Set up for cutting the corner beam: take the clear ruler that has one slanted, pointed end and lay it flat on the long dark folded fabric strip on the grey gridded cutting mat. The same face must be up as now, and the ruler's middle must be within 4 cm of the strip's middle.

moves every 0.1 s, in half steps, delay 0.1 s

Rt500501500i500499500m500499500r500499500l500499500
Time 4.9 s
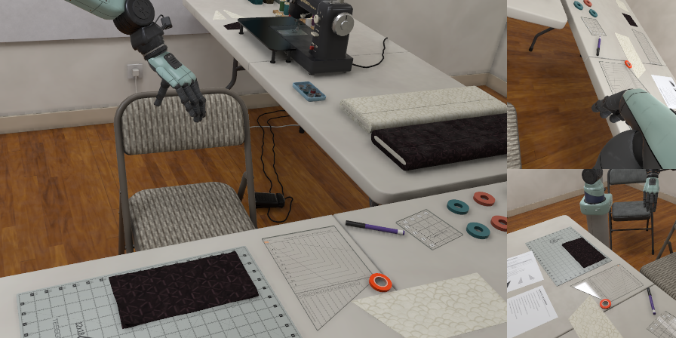C531 R474647555500600500593500462096t515488623i521606624m504606625r487607622l472604602e369550530

R504502496498496500500t500504501i500498501r500498500l500499501
R511502491498492500500t500511503i500494502m500495500
R522506478494482501500t500500501i500499500m500498500l500499501
R538510463490472503500l500499500
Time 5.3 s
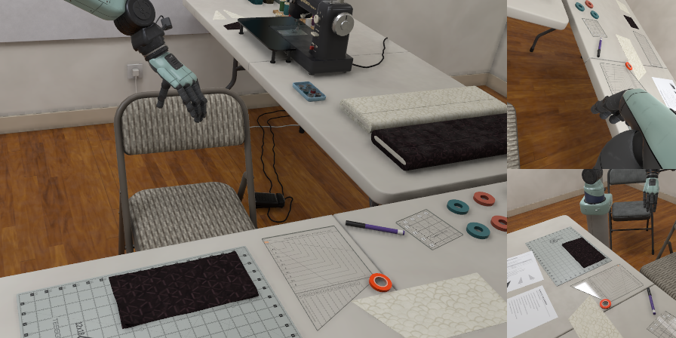C531 R475647554500600499594500465093t515494625i521602626m504603625r488605622l472603603e370550530

R549514452486462503500
R555516447486456503500i500504499
R557516445486452503500
R560516443486452503500
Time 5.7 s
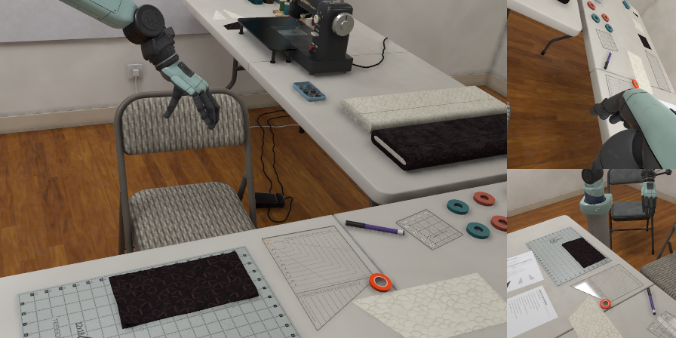C531 R483650546499600492599500485096t515490623i521601626m504603625r487605622l473599605e375551526

R560518443484452502500
R560518443484452502500
R557518445484452502500
R555518445484452502500
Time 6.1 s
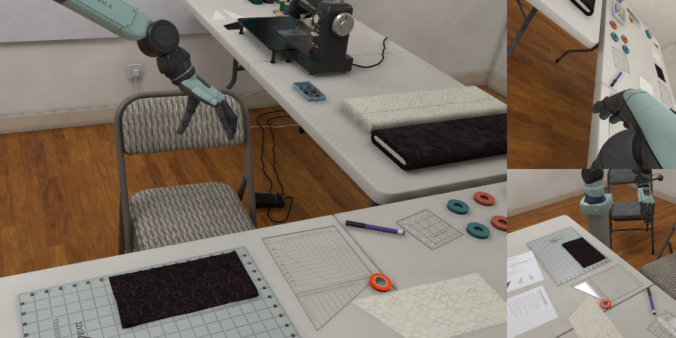C531 R492653537501598482599502512096t515490623i521604625m504603625r487605622l473599605e384552518

R555518447484452502500
R555520447484452502500
R553520449486452503500
R553518451486452503500
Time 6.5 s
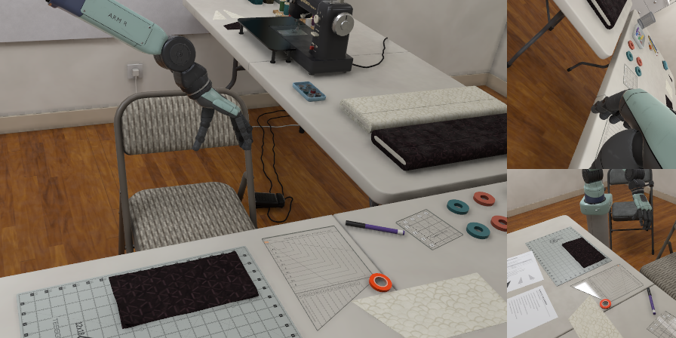C531 R502656528505596474592506538096t515490623i521604625m504603625r487605622l473599605e394554507

R551520453486452503500
R550520455484452502500
R548520454484452502500
R546522456484452502500
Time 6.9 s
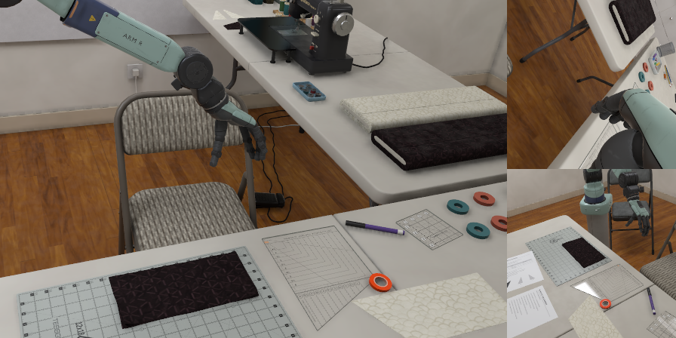C531 R510659520511594467578512561096t515490623i521604625m504603625r487605622l473600605e403560494

R546522456486452503500
R544524460486452503500
R544522462484452502500
R542524464484452502500
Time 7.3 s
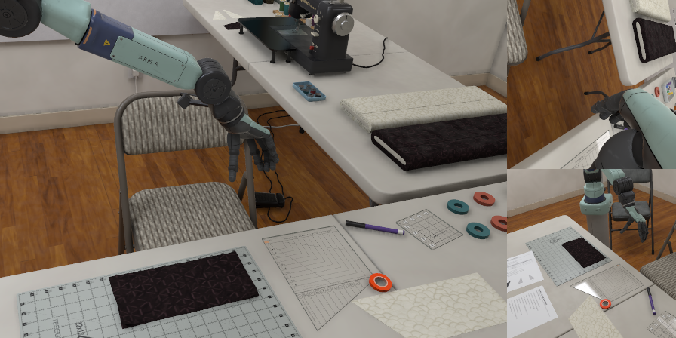C531 R518662512519591463559520579096t515490623i521604625m504603625r487605622l473600605e411567483

R539524466484452502500
R539526468484452502500
R537526471484452502500
R534528475484452504500
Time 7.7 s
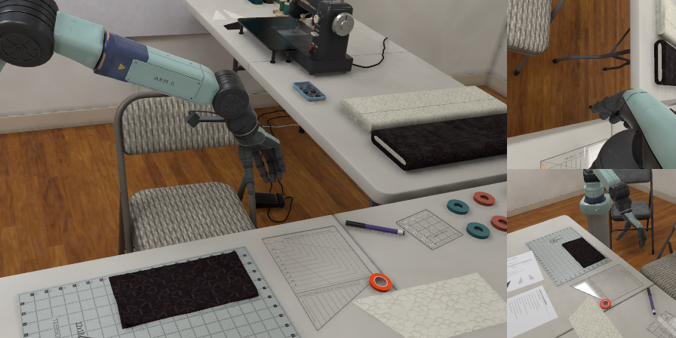C531 R525666507528588461535528589096t515490623i521604625m504603625r487605622l473600605e418577475

R530528477484452504500
R530528479484452504500
R528528483484452502500
R525530486484452502500
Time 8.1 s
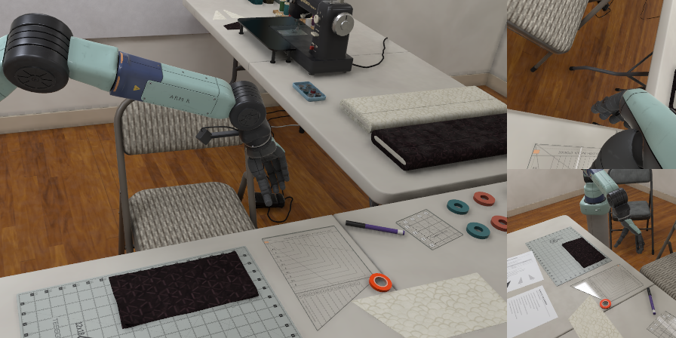C531 R530670503537585462509538592096t515490623i521604625m504603625r487605622l473600605e424587472

R523530490484452502500
R521530492486454503500
R518528496486458503500
R514526497488464503500
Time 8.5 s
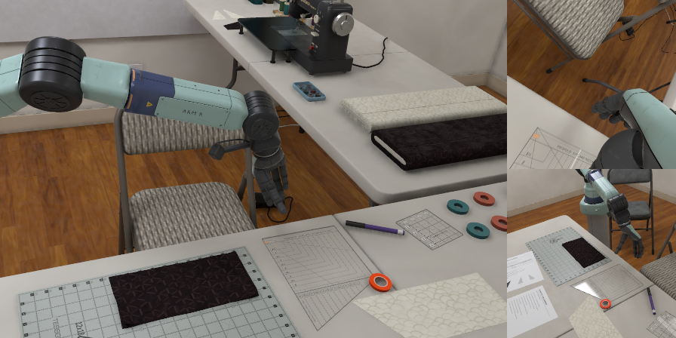C531 R534675501546582466484545588096t515490623i521604625m504603625r487605622l472600605e429596472

R510520501490472503500
R506514501494480501500
R504508502496488500500
R502504500
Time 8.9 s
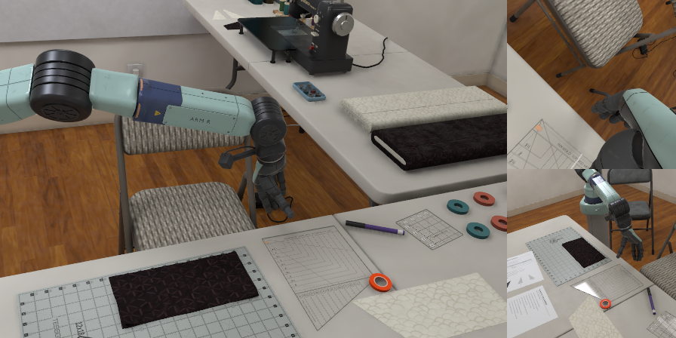C531 R536679502550581469470550581096t515490623i521604625m504603625r487605622l472600604e432602474

hold
hold
hold
R514518505
R527538511
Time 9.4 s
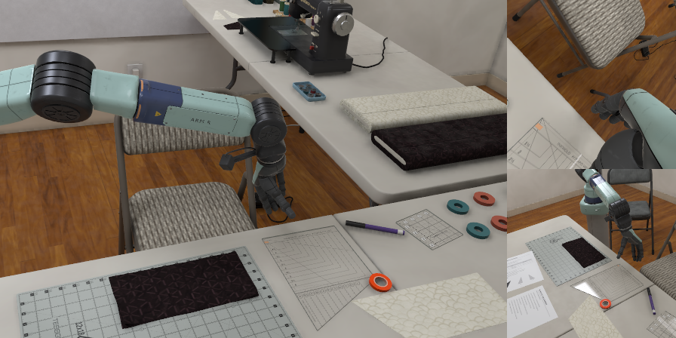C531 R537679502551581469469550580096t515490623i521604625m504603625r487605622l472601604e432602474

R535566515500498502500
R533580513
R523582510
R514574505
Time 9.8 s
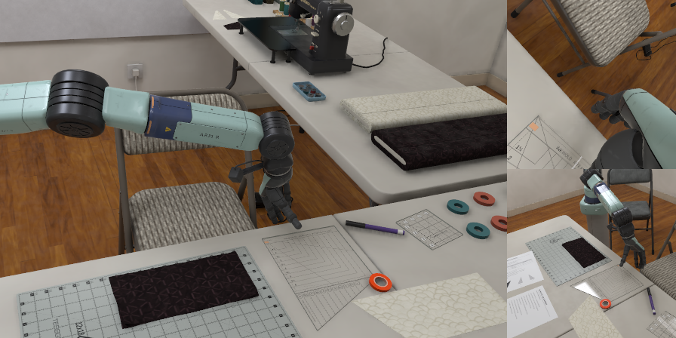C531 R542689504550581470467550580096t515490623i521604625m504603625r487605622l472601604e436612479

R506558503
R502544502
R497526508
R491514515
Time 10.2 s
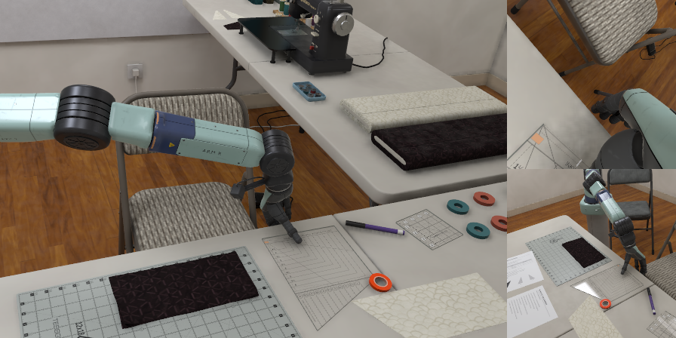C531 R543698504550581470468550580096t515489623i521604625m504603625r487605622l472601604e438620482

R479508530
R470504543t501505502
R463502555t502507503
R460502561t502508503
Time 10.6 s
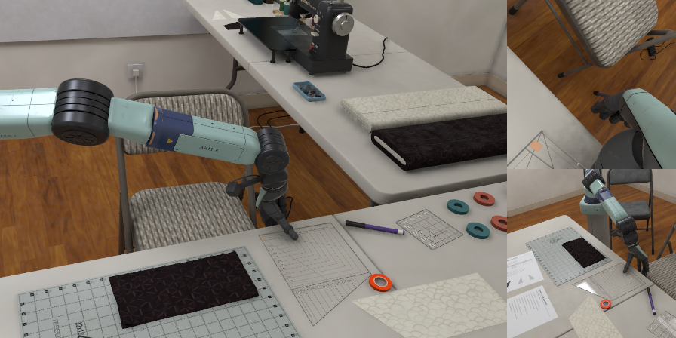C531 R540699509551581469468551580096t514485621i521604625m504603625r487605622l472601604e437617482

R460502561t503509503
R463502557t503509503
R470500545t503509503
R477498532t503507502
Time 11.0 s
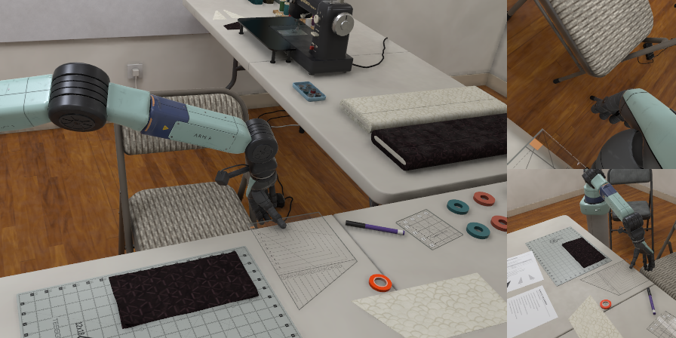C531 R534699518551580469468551580096t514487622i521604625m504603625r487605622l472601604e436611483

R486486519t502505501
R493474509t502502501
R498472504t501498500
Rt499498500
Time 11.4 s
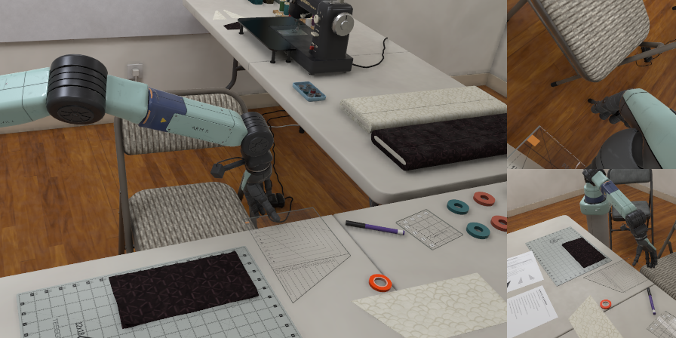C531 R532696522550581469468550580096t516490623i521604625m504603625r487605622l472601604e435607484

R500494498500500500500t499500501
hold
hold
R500500500
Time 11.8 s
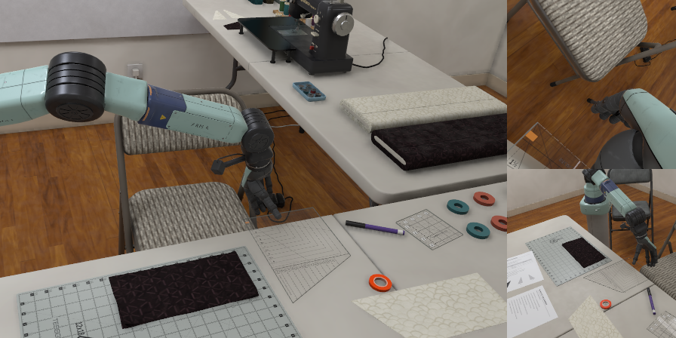C531 R532695521550581470468550580096t515490624i521604625m504603625r487605622l472601604e435606483

Rt500506501i500495501m500494500r500494500l500495503
R500498498492500497500t500512501i500489501m500488500r500488500l500490505
R503496494484502495500t500513500i500488500m500488500r500488500l500489504
R503496492473504491500t499510499i500491499m500488500r500488500l500489502
R505496492465506489500t499510499i500491499m500488500r500488500l500487501
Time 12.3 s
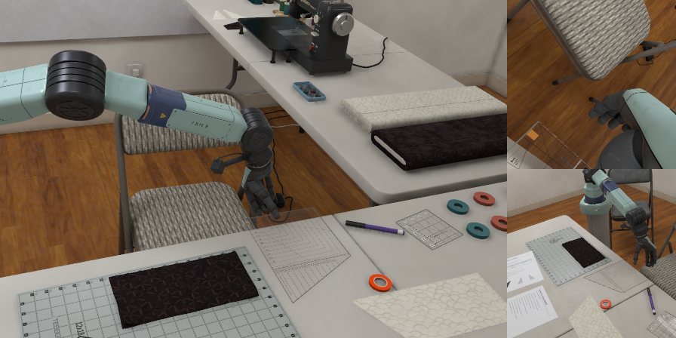C531 R532695521551579467468553578077t516501625i521593626m504593625r488594622l472592608e434605485

R503500494459508486500t500514500i500489500m500488500r500488500l500487500
R503504492455508486500t500513500i500487500m500488500r500488500l500488500
R503508492455508486500t500511500i500488500m500488500r500488500l500488500
R503508490455508486500t500509500i500488500m500488500r500488500l500495500
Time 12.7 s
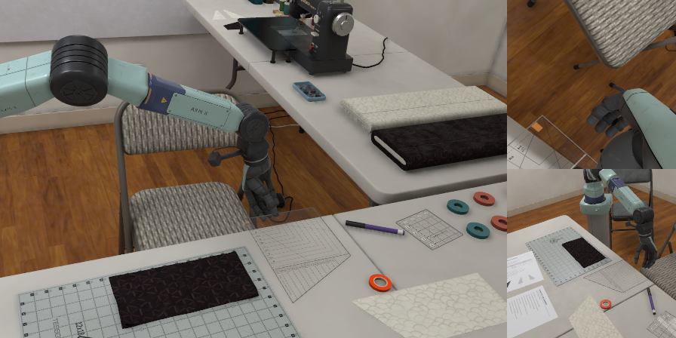C531 R532694519554567449475571566048t515516624i521579625m504578625r488579622l472575609e434602495

R503508490455508486500t500509500i500488500m500489500r500488500l500495500
R501508490455508486500t500509500i500495500m500495500r500495500l500496500
R501506492453508486500t500503500i500495500m500496500r500496500
R501506492453508486500t500503500
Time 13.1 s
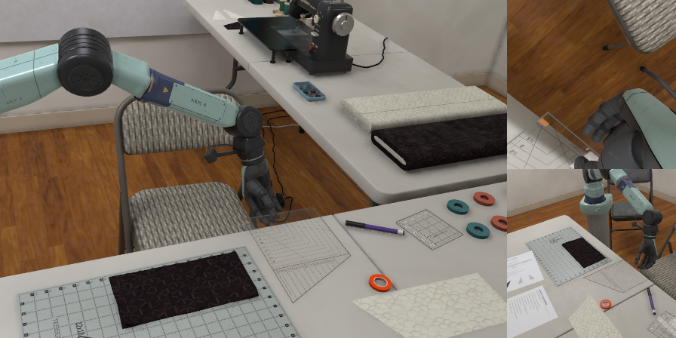C531 R533695516556547432484587547023t515527624i521565625m504564625r488565622l472567609e433603508

R503504492453508486500r500497500l500498500
R503504490455508486500t501509498i500495499m500497499r500499500l501500500
R503502492457508486500t500502500i500499500m500500499
R501502492459508486500m500501500r500501500l500501500
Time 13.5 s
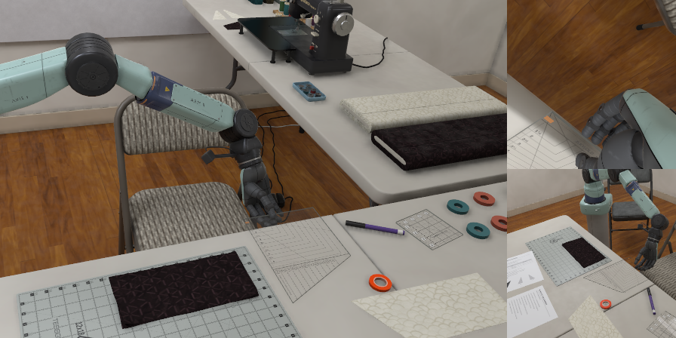C531 R533695514556523420493597524016t515531624i521562625m504562625r488562622l472564609e432610520

R498498496467506489500i500502500
R498496498475504492500i500501500
hold
R500500500492500497500
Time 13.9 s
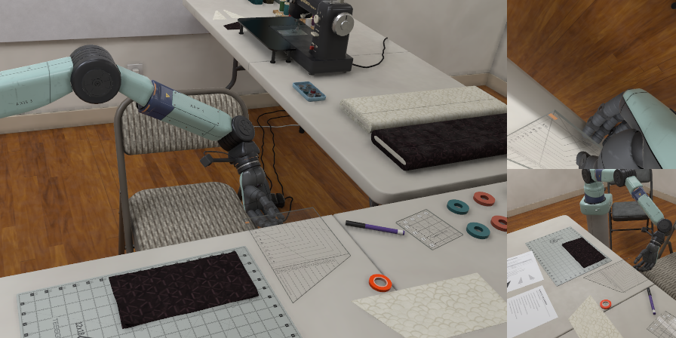C531 R533694513553503415500600504017t515531624i521562625m504563625r488563622l472565609e431618527

R500498500
hold
hold
hold
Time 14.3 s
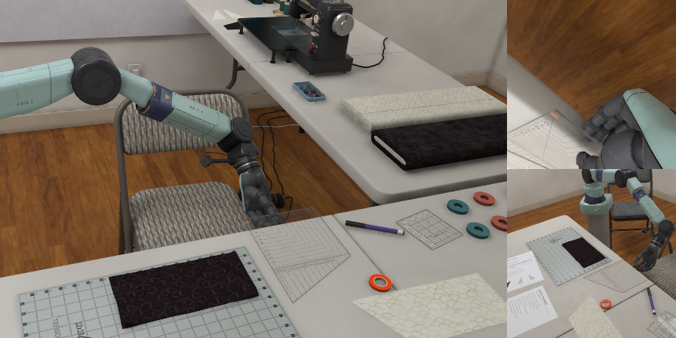C531 R533693513553500415501600501017t515531624i521563625m504563625r488563622l472565609e431620528

Rt500505500i500495500m500495500r500494500l500495500
hold
Rt500505500i500495500m500495500r500494500l500495500
Rt500504500i500495500m500495500r500494500l500495500
Rt500504500i500495500m500495500r500494500l500495500
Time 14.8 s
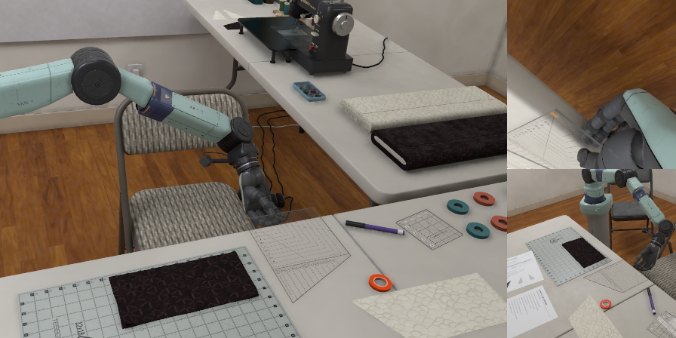C531 R533693513553500415501600501007t515536624i521558625m504558625r488557622l472560609e431619528

Rt500504500i500494500m500495500r500497499l501494500
Rm500495500r500500499
Rt501512495i500494497m500497498r500497499l500495500
Rt503524489i499488494m500495496r501497499l500497500
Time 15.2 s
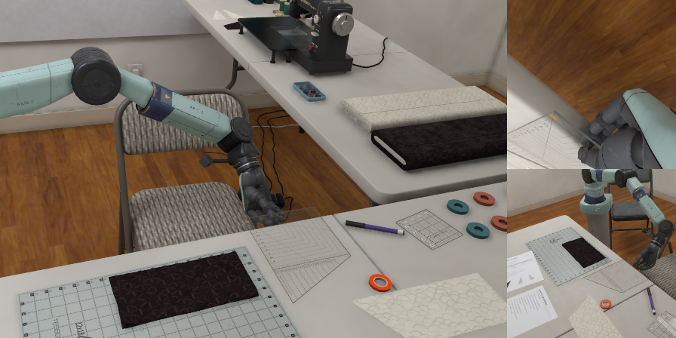C531 R533694513553500415501600501000t515538625i521553626m504553626r487554622l473554609e431620528

Rt505533482i498484491m501492494r501496498
R500496500496500500500t504531484r501495498l501498499
R500490498490500499500i496483492r500496498l501497499
R500476500478500498500t501531484m500492496l500498499
